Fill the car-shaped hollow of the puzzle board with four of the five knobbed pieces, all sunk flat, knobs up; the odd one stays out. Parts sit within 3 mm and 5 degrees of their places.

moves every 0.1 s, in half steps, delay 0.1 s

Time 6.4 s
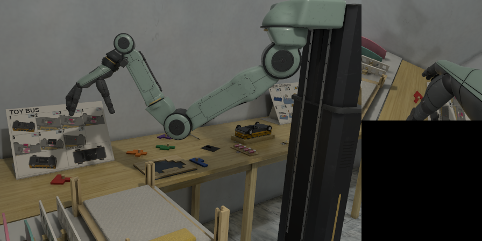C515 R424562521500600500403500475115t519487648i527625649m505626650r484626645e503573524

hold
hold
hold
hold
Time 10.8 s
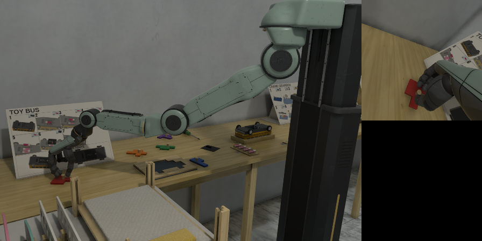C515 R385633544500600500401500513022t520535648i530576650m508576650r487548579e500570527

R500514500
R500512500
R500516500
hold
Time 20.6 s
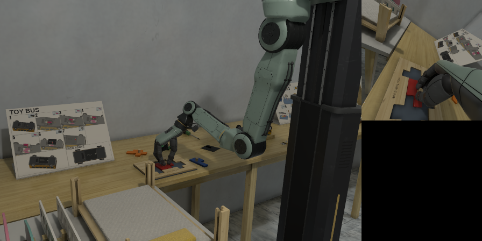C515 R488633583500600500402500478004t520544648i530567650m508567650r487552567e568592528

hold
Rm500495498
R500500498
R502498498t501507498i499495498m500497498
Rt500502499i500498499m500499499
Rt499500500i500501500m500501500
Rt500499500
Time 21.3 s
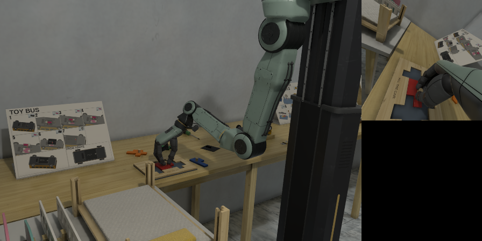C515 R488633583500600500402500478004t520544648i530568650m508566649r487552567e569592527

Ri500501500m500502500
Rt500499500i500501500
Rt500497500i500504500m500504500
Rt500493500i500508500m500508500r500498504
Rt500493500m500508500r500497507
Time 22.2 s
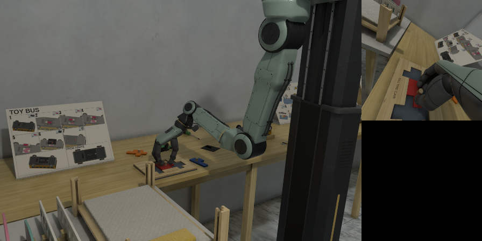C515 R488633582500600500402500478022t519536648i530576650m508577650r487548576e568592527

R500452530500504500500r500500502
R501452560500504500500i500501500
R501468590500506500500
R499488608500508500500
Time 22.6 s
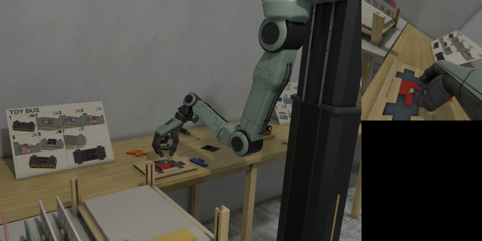C515 R488623589500600500402500480026t519534648i531578650m508579650r487549579e565590533

R501498614500510500500
R501498612500510500500
R501498612502510500500
R501500612502510500500
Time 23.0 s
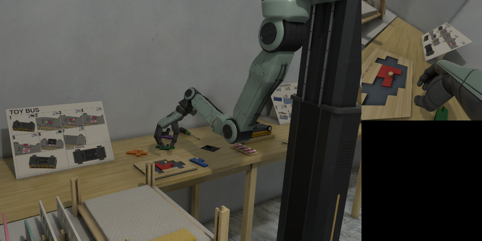C515 R488622613500600499401500487026t519534648i531579650m508579650r487549580e559583550

R501500612502510500500
R501502606502510500500
R501512590502508500500
R500520570504506500500
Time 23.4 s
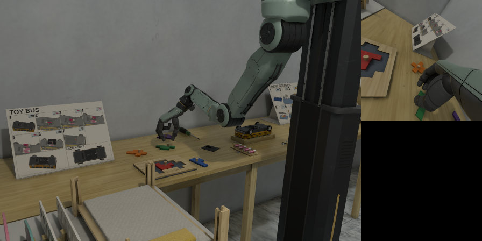C515 R489622638500600499400500494026t519534648i531579650m508579650r487549580e555571568

R500528546504504500500
R500530522
R500520506
R498508502
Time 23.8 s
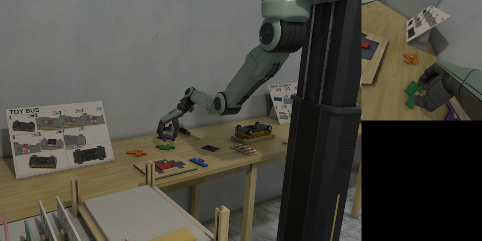C515 R489628649500600499400500497026t519534648i530579650m508579650r487549580e553563577

hold
hold
hold
R498510500t500502500i500497500m500498500
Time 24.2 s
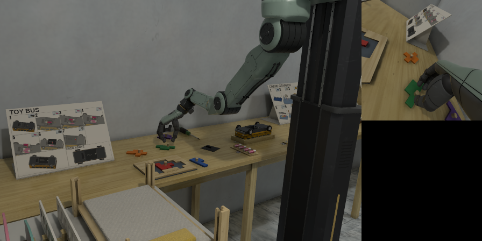C515 R489629649500600500400500497026t519534648i530579650m508579650r487549580e553563577

R496518500t500503500i500499500r500500499
R498520500t500501500m500499500r500499500
R500518500t500501500i500499500m500499500r500499500
R500512500t500504499i500497499m500498499r500500499
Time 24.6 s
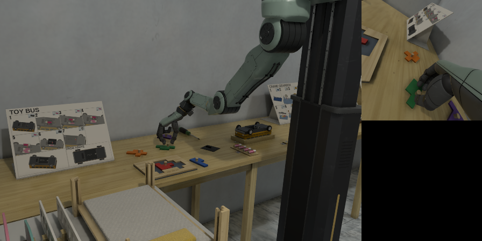C515 R488632649500600500400500497022t520536648i531578650m508577650r487548579e553562578

R500508500t500502500i500498500m500497500r500501500
R500504500t500503500i500496500m500496500
R500502500t500502501m500496501r500500501
R500502500t500503500i500496500m500496500
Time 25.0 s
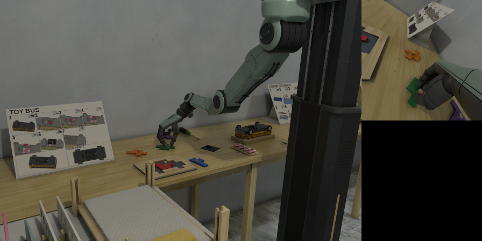C515 R488634649500600500400500497017t520538648i531575650m508574650r487549579e552562578

Rt500504500i500496500m500495500
Rt500504500i500496500m500495500
Rt500504500i500496500m500495500
Rt500499500i500495500m500500499
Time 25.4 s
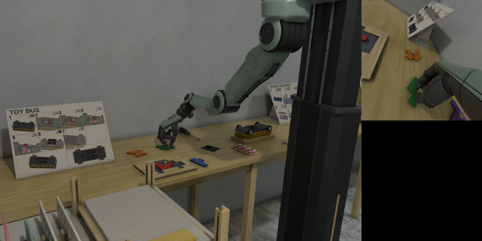C515 R488634650500600500400500497008t520542649i531570650m508568650r487548580e552562578

Rt500503499i500499500m500499499
R500504500t500507498i499499499m500497499r500500498
R500508500t501510497i499499498m500496498r500500496
Rt500508498
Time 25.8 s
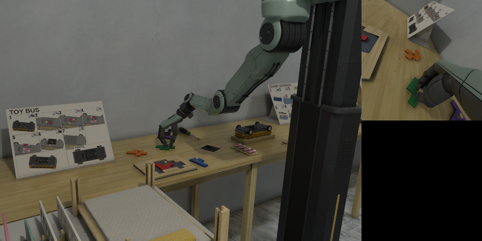C515 R488635650500600500400500497006t520542649i531568650m508567650r487548579e552561578

Ri499497499r500500496
Rt500508498i499496499m500496498r500500497
Ri499495499r500500497
R498504498r500501497
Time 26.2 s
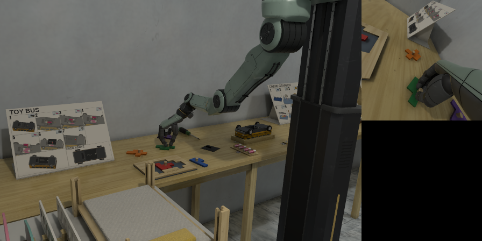C515 R488635650500600500400500497005t520544648i530569650m508567649r487548574e552561578

R498488498r500501497
R498468496500502502500t501509497r500501497
R499456484500506502500
R499458468500510500500r500501498
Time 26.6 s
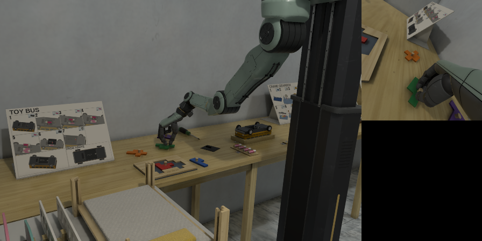C515 R488631649500600500400500498005t520544648i530568650m508567649r487550570e553563577

R497460460500512500500
R494470449498516500500
R493486435498520500500r500501499
R492496425500522500500
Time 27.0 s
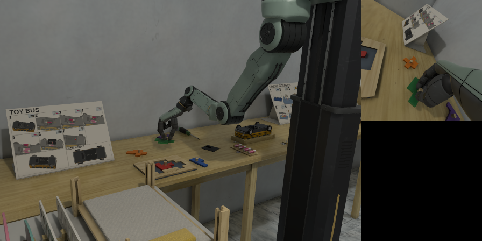C515 R487623641500600500400500507004t520544648i530568650m508567649r487550568e555573566

R493500417500526500500
R490500407498528498500
R490502397498532498500
R489502391500534500500
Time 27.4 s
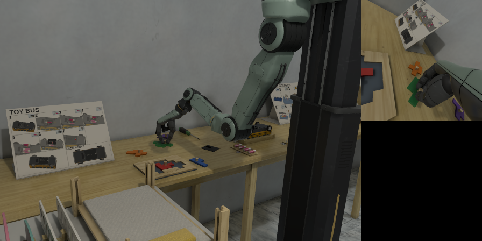C515 R486622623500600500404500527004t520544648i530568650m508567649r487551568e559584548

R487502385500536500500
R488500383498536500500
R490500383498536500500
R489502385498536500500
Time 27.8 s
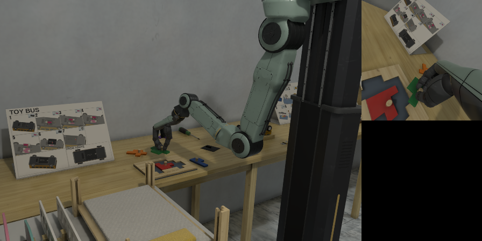C515 R483622598500600500415500552004t520544648i530568650m508567649r487551568e567592526

R489504393500534500500
R489514409500528500500
R492524429498522500500
R495530461498512500500
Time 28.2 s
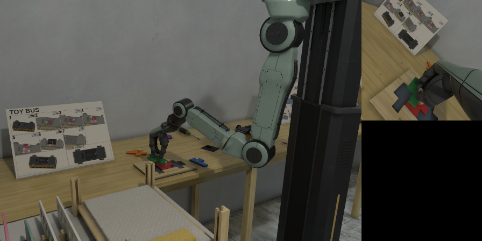C515 R481624575500600501431499572004t520544648i530568650m508567649r487551568e575594514

R499530486498504500500
R500522496t500507498m500496499
R500512498t500504499i500497499m500497500
hold
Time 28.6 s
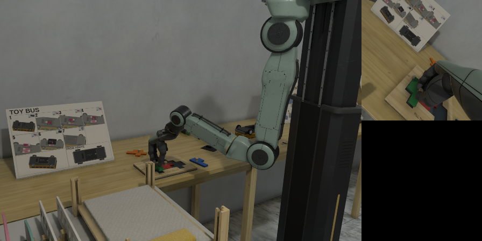C515 R480629569500600500435500576004t520544648i530568650m508567649r487551568e578594512

R500502500
hold
hold
R500502502
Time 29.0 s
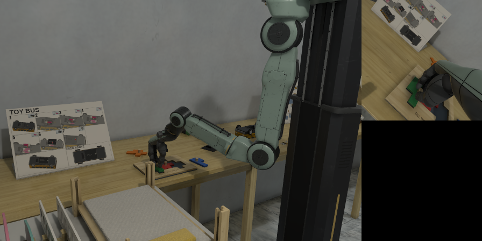C515 R480630569500600500435500576005t520544648i531568650m508567650r487551568e578594512

R502504502500502500500t500506498m499497498
R502508500
R500512498
R500512500m500498499
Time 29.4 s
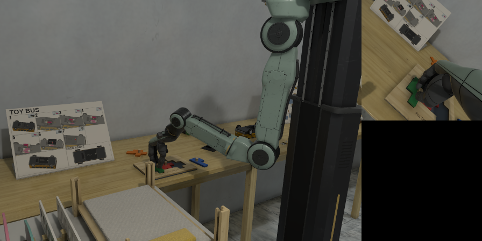C515 R480632569500600500435500576005t520544648i531568650m508567650r487551568e578595511

R500512500t501506498
R500508500
R500504500
Rt501507499i499497499m500497499
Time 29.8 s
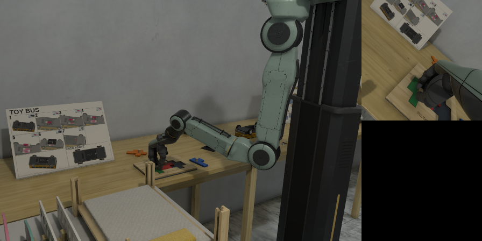C515 R480633569500600500435500576005t520544648i531568650m508567650r487551568e578595511

Rt501508498i499496499
Rm500496498
Ri499496498
hold
R500500500
R500498500t501506498i499497499m500497499
Rt500502500i500499500m500499500
Rt500499500i500501500m500501500
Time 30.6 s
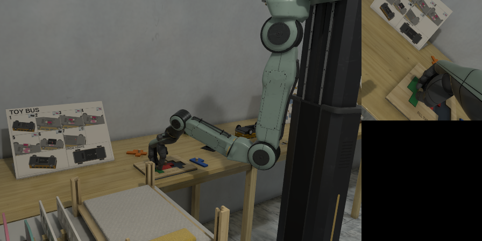C515 R481633569500600500435500576004t520544648i531568649m508567650r487551568e578595511

hold
Rt500499500i500501500m500501500
Rt500499500i500501500m500501500
Rt500497500i500503500m500504500
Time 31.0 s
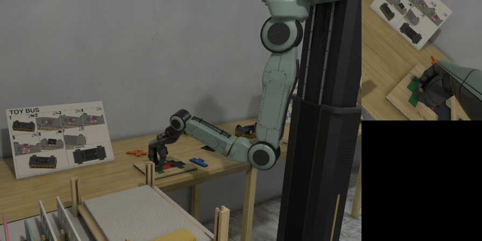C515 R481633569500600500435500576007t520543648i531570650m508568650r487551568e578595511

Rt500493500i500506500m500509500r500499503
Rm500507500r500498507
Rt500497500i500503500r500497508
R500496500t500499500r500499507
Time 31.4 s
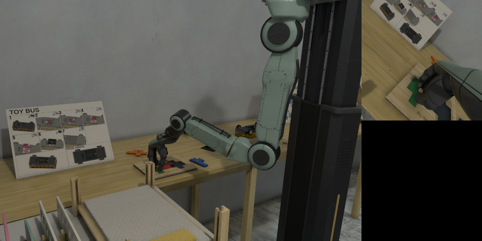C515 R481633569500600500435500576020t520537648i531575650m508576650r487550571e578595511

R500480500t500497500i500503500m500502500r500500505
R504462502500498500500r500500503
R527450516500484500500
R551450534500470500500
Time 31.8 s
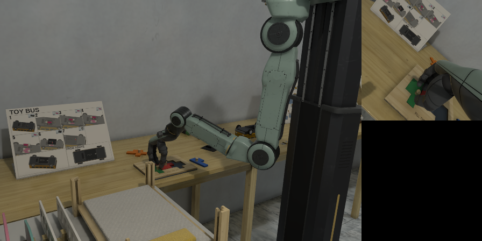C515 R481629570500600500435500576025t519534648i531578650m508578650r487549579e578594512

R563468543500462500500
R565490543500460500500
R567500544500462500500r500500501
R567500544500462498500
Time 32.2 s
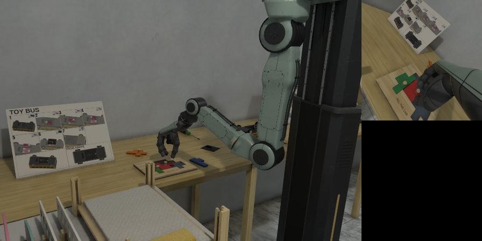C515 R493622578499600500417499556026t519533648i531579650m508578650r487548579e581595511

R568500546500460498500
R572502548500458498500
R576502552500454498500
R576504552500454498500
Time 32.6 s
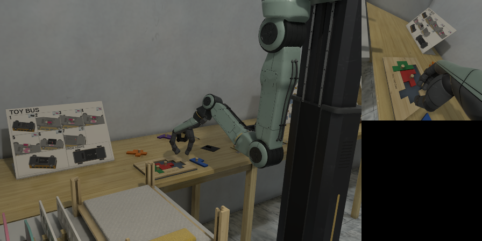C515 R509622588499600500404499528026t519533648i531579650m508578650r487548580e580594514

R568514548498458498500
R553524537498468498500
R532532521500482496500
R513530507500492496500
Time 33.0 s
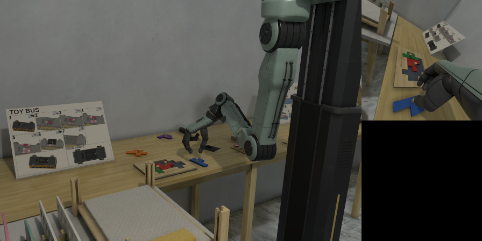C515 R523624598498600500400498497026t519533648i531579650m508578650r487548580e578593525

R504518502
hold
hold
hold
